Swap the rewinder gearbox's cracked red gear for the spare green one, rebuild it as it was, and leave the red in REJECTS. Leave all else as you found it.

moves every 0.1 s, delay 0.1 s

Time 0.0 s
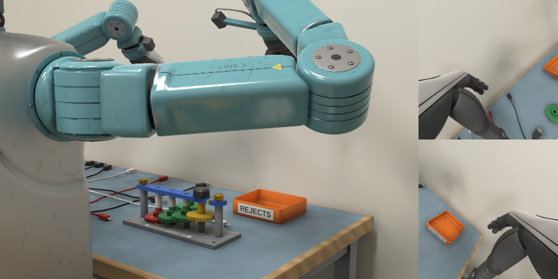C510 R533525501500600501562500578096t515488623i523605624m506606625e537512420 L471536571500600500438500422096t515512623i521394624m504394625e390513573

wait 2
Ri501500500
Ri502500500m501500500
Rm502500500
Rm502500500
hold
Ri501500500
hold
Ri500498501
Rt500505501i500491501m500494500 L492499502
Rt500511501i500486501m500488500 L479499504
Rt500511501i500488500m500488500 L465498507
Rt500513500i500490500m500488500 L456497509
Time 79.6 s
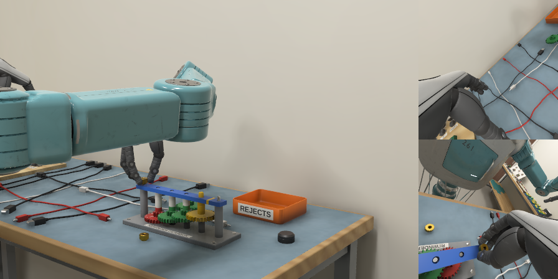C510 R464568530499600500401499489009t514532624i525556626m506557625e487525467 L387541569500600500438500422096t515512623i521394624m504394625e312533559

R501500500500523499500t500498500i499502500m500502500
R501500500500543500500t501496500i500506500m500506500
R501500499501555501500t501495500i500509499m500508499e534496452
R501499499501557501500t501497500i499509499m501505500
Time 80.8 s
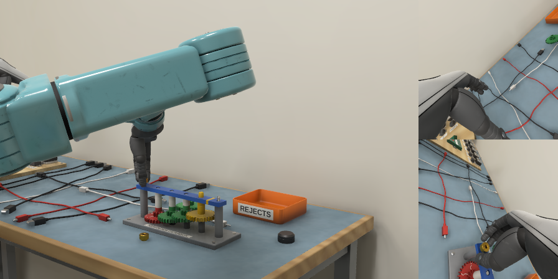C510 R464568529501600500500500600023t515528624i524566625m507566626e501506443 L387540569500600500438500422096t515512623i521394624m504394625e312533559

R500500501500553501500
R500499501501557500500
R500500502501558500500e467495542
R500500501500558500500
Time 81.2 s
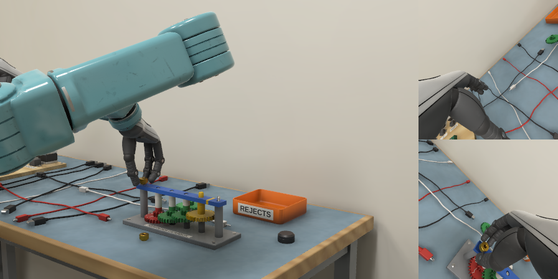C510 R464568529500600500568500573023t515528624i524566625m507566626e492501455 L387541569500600500438500422096t515512623i521394624m504394625e312533559

R500500501499558500500
R499500500499558500500t500503500i500497500m500496500e464510535
R499501500500558501500t500505500i500495500m500494500
R499500501501557500500m500494500
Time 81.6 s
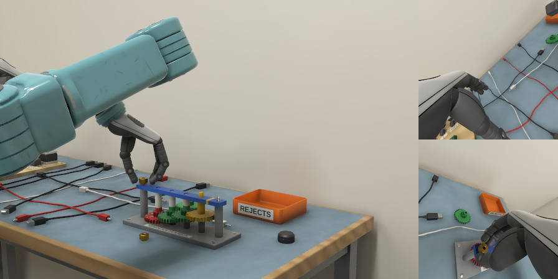C510 R465568530500600500600500499022t515529624i524565625m507565626e478503471 L387540569500600500438500422096t515512623i521394624m504394625e312533559

R500502500500557500500t500504500i500495500m500494500
R501501500500551500500t500504500i500495500m500497500e472511518
R500500500500531500500t500499500i500495500m500500499
R500499500500505500500t501504499i499499500m500497499
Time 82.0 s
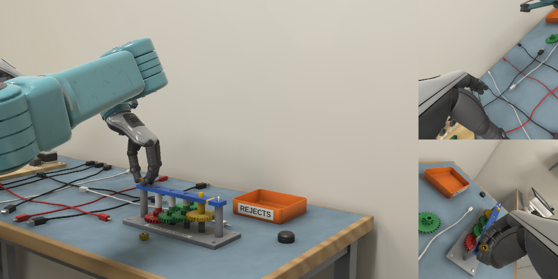C510 R464568530500600500569500428012t515532625i524560626m507558626e466510480 L387541569500600500438500422096t515512623i521394624m504394625e312533559

R500501499500475500500t502512496i498496498m499493497e517501492
R500500500500453500500t502515495i498495497m499492497
R500499501500444500500t501515495i499493497
R500499500500442500500t500516495i499492497e529479475
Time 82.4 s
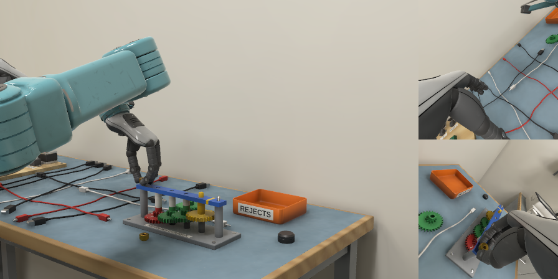C510 R464568530500600500585500447009t516534624i523559625m506556625e470509478 L387541569500600500438500422096t515512623i521394624m504394625e312533559

R500499499500442500500t500517494i499491497m500493497
R500499499500443500500t500518494
R500499500500443500500
R499499500500443500500
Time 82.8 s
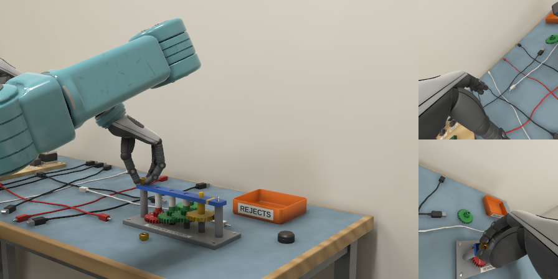C510 R464568529500600500596500527007t517535624i524559625m506556625e483503466 L387540569500600500438500422096t515512623i521394624m504394625e312533559

R499499499500443500500
R499499499500444500500e529508460
R499499500500447500500t499516494m500491496
R499499500500450500500
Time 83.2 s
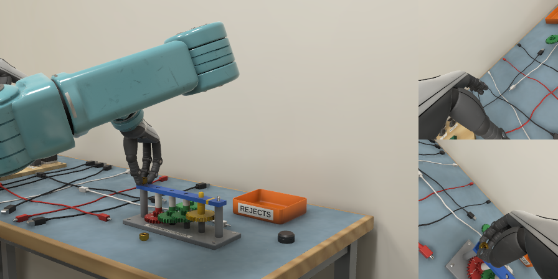C510 R465568529500600500546500589007t517536624i525559625m506557625e497505450 L387541569500600500438500422096t515512623i521394624m504394625e312533559

R499499500500453500500
R499499500500457500500
R499499500500459500500
R499499500500457500500e502530506
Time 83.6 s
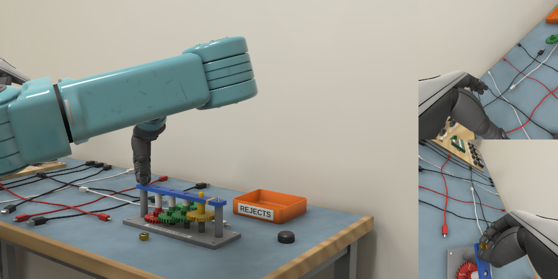C510 R465568529501600500480500598007t516536624i525559625m507557626e502510442 L387541569500600500438500422096t515512623i521394624m504394625e312533559

R499499500499455500500
R499500500499452500500
R499500500499447499500
R499500499500443499500
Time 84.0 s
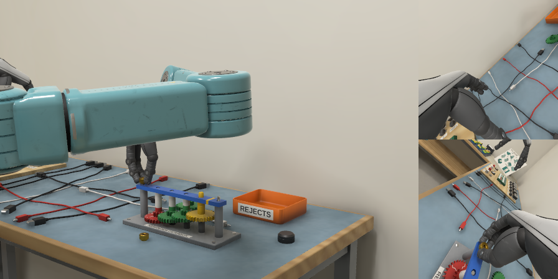C510 R465568530500600500425500566007t516536624i525559625m507557626e501521447 L387541569500600500438500422096t515512623i521394624m504394625e312533559

R499500499500442500500
R499500499499452500500
R499500498499474499500
hold
